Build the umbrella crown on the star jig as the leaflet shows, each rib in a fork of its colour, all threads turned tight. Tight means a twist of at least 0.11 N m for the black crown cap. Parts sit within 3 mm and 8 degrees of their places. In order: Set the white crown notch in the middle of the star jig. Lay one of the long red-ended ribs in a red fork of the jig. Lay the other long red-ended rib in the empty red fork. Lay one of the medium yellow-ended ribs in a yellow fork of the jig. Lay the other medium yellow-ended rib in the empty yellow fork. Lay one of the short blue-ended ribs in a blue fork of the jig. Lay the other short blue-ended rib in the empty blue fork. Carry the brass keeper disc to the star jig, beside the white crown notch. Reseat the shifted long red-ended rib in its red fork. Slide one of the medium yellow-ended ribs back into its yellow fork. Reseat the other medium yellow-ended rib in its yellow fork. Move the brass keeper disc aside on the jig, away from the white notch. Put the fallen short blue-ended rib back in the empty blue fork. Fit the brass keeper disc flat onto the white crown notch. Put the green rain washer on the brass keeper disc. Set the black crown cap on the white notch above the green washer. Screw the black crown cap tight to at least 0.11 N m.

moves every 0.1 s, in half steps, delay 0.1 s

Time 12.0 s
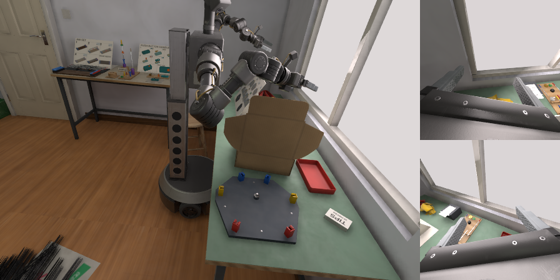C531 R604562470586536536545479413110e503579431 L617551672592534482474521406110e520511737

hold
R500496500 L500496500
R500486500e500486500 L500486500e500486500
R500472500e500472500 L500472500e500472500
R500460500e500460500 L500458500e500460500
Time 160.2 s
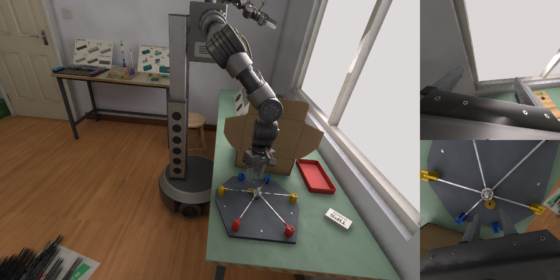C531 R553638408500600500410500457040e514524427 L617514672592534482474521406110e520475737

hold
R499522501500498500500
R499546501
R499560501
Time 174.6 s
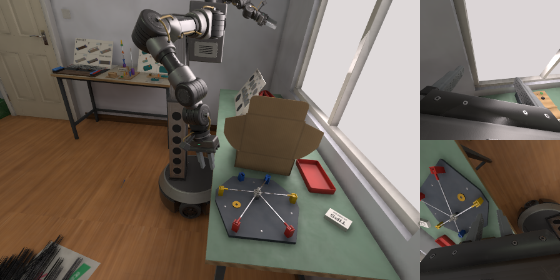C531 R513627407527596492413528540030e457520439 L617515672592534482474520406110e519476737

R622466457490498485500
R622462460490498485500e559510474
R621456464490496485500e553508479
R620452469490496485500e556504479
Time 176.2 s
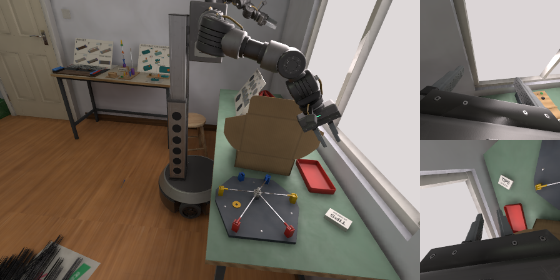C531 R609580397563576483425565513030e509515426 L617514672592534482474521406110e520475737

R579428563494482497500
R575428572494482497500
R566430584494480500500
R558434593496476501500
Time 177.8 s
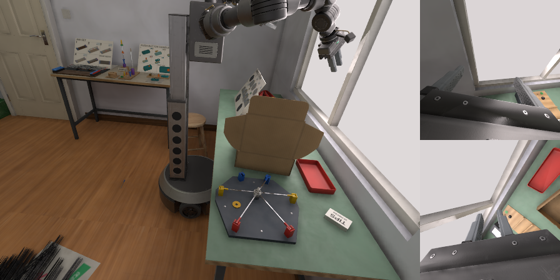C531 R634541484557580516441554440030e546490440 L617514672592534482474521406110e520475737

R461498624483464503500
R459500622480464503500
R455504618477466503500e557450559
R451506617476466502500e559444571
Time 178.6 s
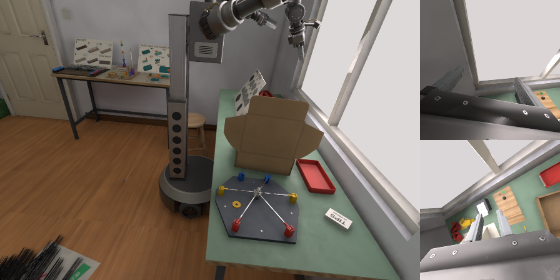C531 R615542534547587513478526406030e571467472 L617514672592534482474521406110e520475737

R436512606470474505500e529416659
R439510600472476503500e518430662
R452508576477482503500e509456629
R468506550486488503500
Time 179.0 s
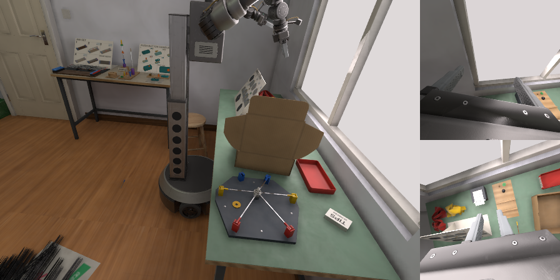C531 R603545556544590502495505400030e575454503 L617514672592534482474521406110e520475737

R485502521
R496502501499498501500
hold
R501500499
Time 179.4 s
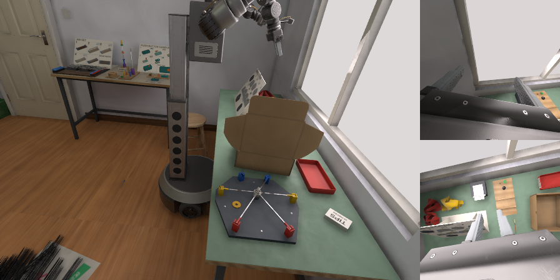C531 R600545560542591499499500400030e575453509 L617514672592534482474521406110e520475737

hold
B498500503
B495500509
B492500517
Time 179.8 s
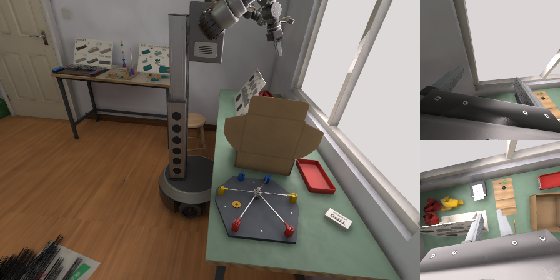C531 R600545561542591500499500400030e575453509 L617515673592534482475520405110e517475737

B489500524
R496498501 L494498503e490476490 B486500530
B482499536
B479499542
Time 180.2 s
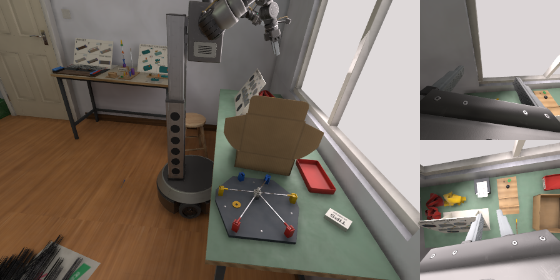C531 R596545569542591503507500400030e576453517 L605514682594534490482521404110e497472738

B476499547
Le498490497 B474499552
L496498501 B471498558
R498500501 B468498563
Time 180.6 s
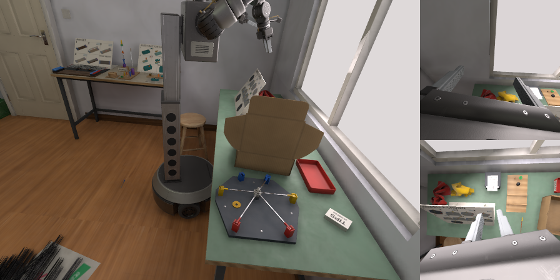C531 R587545585541591509522500402030e574452531 L579514698594534503496521402110e462471736

B466498567
Le501490493 B465498571
L496498497 B463497574
B461497578
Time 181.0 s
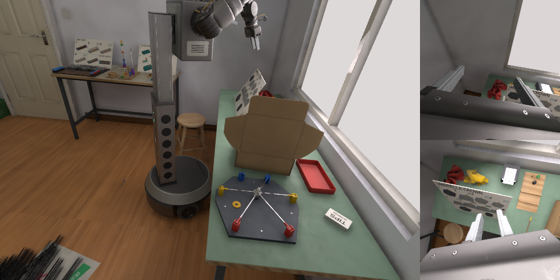C531 R570545605538591517541500409030e569453550 L538515713591534523516520404110e415470726

B460497579
B459497581
B459496583
R500500498 B458496585
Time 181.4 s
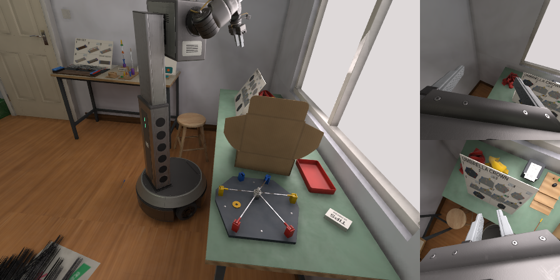C531 R546545623533591526562500422030e558453569 L489514720583534544539520410110e366470702

Le502490496 B457496585
B458496582
B457496584
B458496582
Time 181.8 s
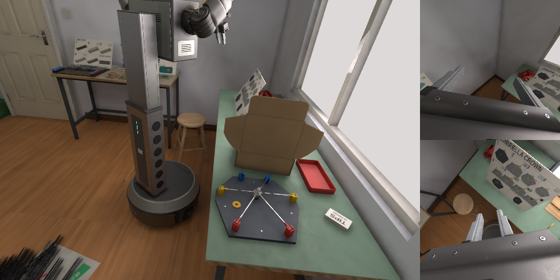C531 R516545635525591534580500440030e541453586 L435514714569534564561520424110e322469664

B460496579
B461497577
B462497574
B463497573
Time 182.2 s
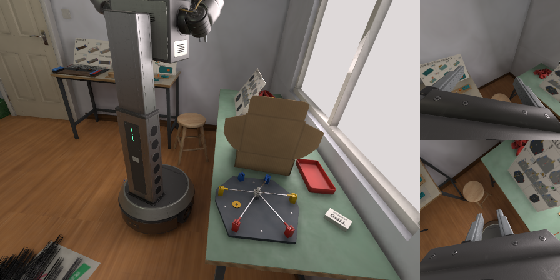C531 R486545638517591539592500461030e523453597 L389514696552534579578520440110e291469621

B466497570
Le501504503 B467497565
B470497560
B472498554
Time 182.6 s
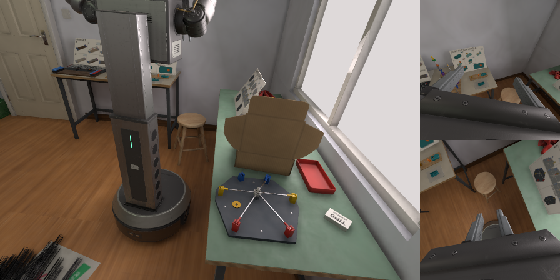C531 R460545635508591542598500482030e505453603 L353514671534533588589520458110e273470579

R504500501 Le499506504 B474498549
B477498543
L504500501 B481498538
Le499506504 B484498531
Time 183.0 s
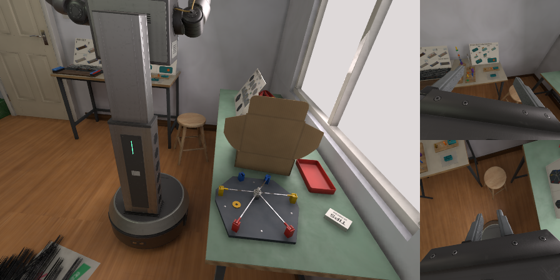C531 R442545630501591542600500497030e492452605 L331514649520533592594521472110e266471548

R503502503 B487499525
Le499508504 B489499519
L504500504 B493499515
Le488528511 B496499509
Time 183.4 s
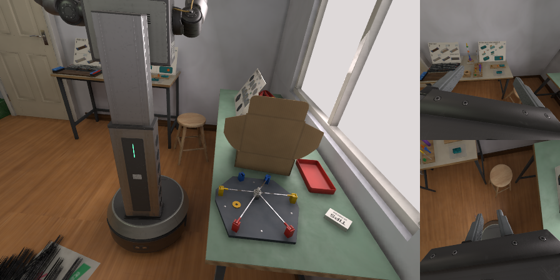C531 R434545626498591542600500504030e487453604 L322514637513534593596520479110e264472535

R503500503
hold
hold
hold
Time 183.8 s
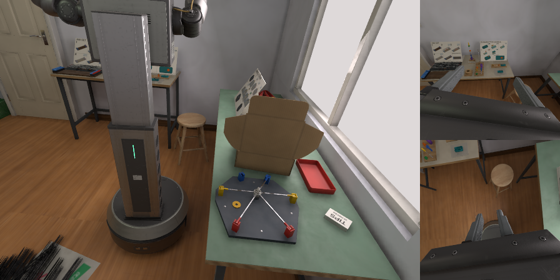C531 R434545626498591542600500505030e487453604 L321514636513534593596520480110e262475535

hold
hold
hold
R500500500
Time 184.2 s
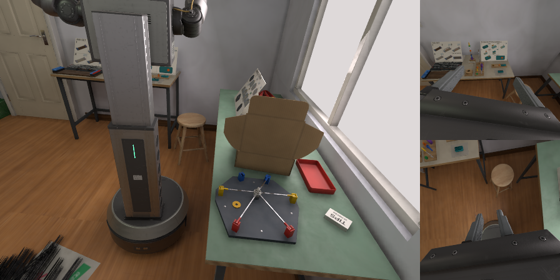C531 R433545626498591542600500505030e487453605 L321514636512534593596521480110e262475535

hold
hold
B500500500
R501502499 L501502499
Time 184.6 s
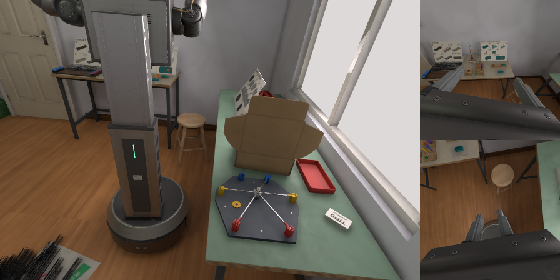C531 R433545626498591542600500505030e487453605 L321514636512534593596521480110e262475535

R500508500e500508500 L500508500e500508500
R500516500e500516500 L500516500e500516500
R500524500e501524499 L500524500e500524500
R500528500e501530499 L500528500e500530500
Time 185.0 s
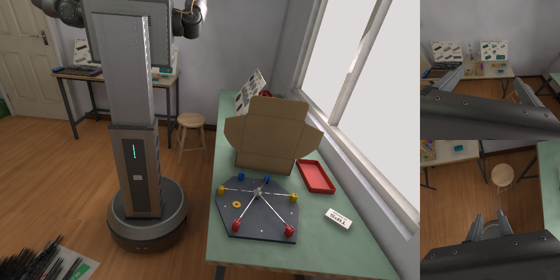C531 R433548626498591542600500505030e487456605 L321517636512534593596521480110e262478535

R500534500e501536499 L500534500e500536500
R500540500e500540500 L500540500e500540500
R500548500e499546501 L500546500e499546501
R500552500e498548504 L500552500e497550503
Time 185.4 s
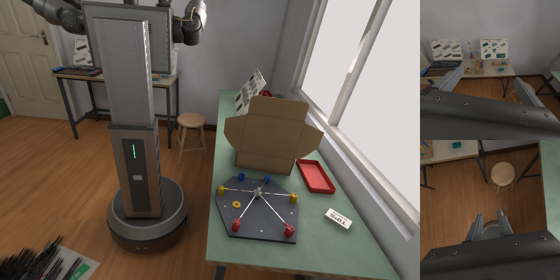C531 R433557626498591542600500505030e487464605 L321526636512534593596521480110e262487535

R500552500e497550506 L500552500e497550503
R500548500e498546504 L500548500e499546501
R500542500e500542500 L501542499e500544500
R501540499e501540499 L501540499e500542500
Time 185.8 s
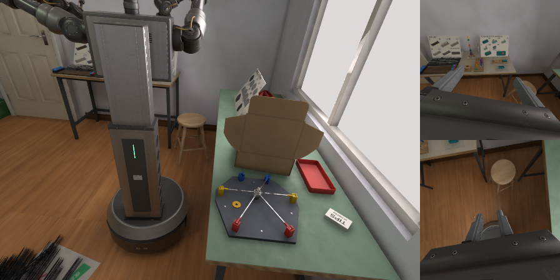C531 R433567626498591542600500505030e486474606 L321536636512534593596520480110e262497535

R501540499e501542499 L501540499e500542500
R500542500e500542500 L500542500e500542500
R500542500e501542499 L500542500e500540500
R500542500e500542500 L500542500e500540500
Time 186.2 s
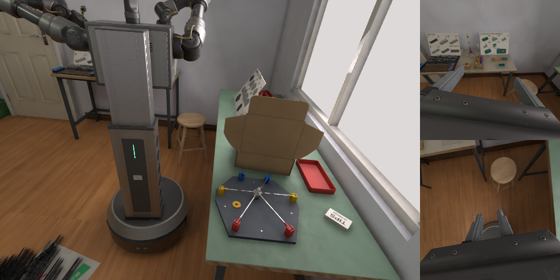C531 R433576626498591542600500505030e486483606 L321545636512534593596521480110e262506535

R500540500e501542499 L500540500e500542500
R500542500e500542500 L500542500e500544500
R500542500e500542500 L500542500e500542500
R500542500e500542500 L500542500e500540500
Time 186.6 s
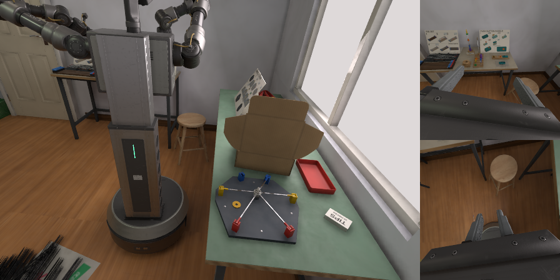C531 R433585626498591542600500505030e486492606 L321554636512534593596521480110e262515535

R500540500e501542499 L500540500e500540500
R501540499e501542499 L501540499e500542500
R501542499e500542500 L501542499e500544500
R500544500e500542500 L500544500e500544500
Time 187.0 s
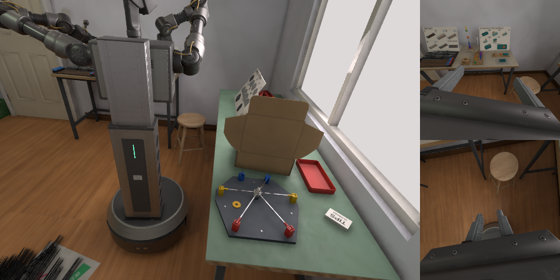C531 R433594626498591542600500505030e486501606 L321563636512534593596521480110e262524535

R500544500e500544500 L500544500e500542500
R500540500e501542499 L500540500e500542500
R500544500e500544500 L500544500e500544500
R501544501e500544500 L500544500e500544500
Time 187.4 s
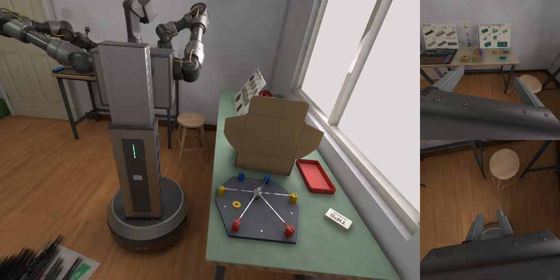C531 R433603626498591542600500505030e486510606 L321572636512534593596521480110e262533535

R500542500e501542499 L500542500e500542500
R500542500e500542500 L500542500e500542500
R501542499e500542500 L501540499e500542500
R501542499e500542500 L501542499e500542500
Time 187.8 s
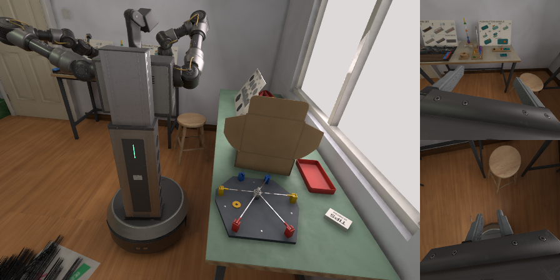C531 R433612626498591542600500505030e486519606 L321581636512534593596521480110e262542535

R500544500e500544500 L500544500e500544500
R500544500e500544500 L500544500e500544500
R500544500e500544500 L500542500e500544500
R500540500e501542499 L500542500e500542500
